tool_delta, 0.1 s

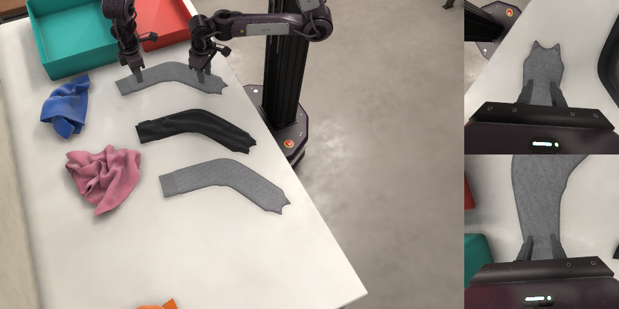R -350 1067 1029, 0 100 0, 47 0 -88, 34. L -113 1067 1023, -1 100 0, -46 0 -89, 34. Base. Camera 1919, -1 84 54, 100 2 0

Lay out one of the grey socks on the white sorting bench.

R491499506501500501500 L500499506500500501500 B500500500
